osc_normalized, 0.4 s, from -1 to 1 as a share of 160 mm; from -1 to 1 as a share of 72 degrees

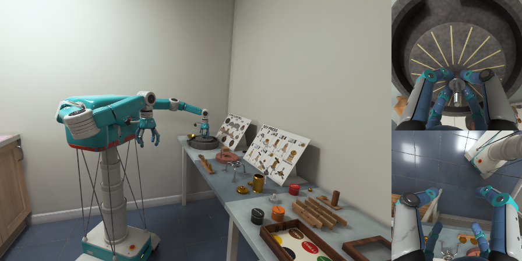R 415 -185 253, 0 0 -100, 0 100 0, 79, tips 0 -46 123, 46 0 123, 0 46 123, -46 0 123. L 486 639 81, 1 -1 -100, -92 39 -1, 19, tips 0 17 122, 16 0 122, 0 -15 121, -16 0 122. Base. Camera 906 -955 532, -29 93 -23, 95 31 2

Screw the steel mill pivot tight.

[0.000, 0.000, 0.000, 0.000, 0.000, 0.000, -0.27, 0.000, 0.000, 0.000, 0.000, 0.000, 0.000, 0.000, 0.000, 0.000, 0.000, 0.000, 0.000, 0.003, -0.003, 0.000, 0.007, 0.005, -0.685, 0.94, 0.000, 0.001, 0.004, 0.000, 0.000, 0.000, 0.000, -0.002, 0.004, 0.000, 0.000, 0.000, 0.000, 0.000, 0.000]
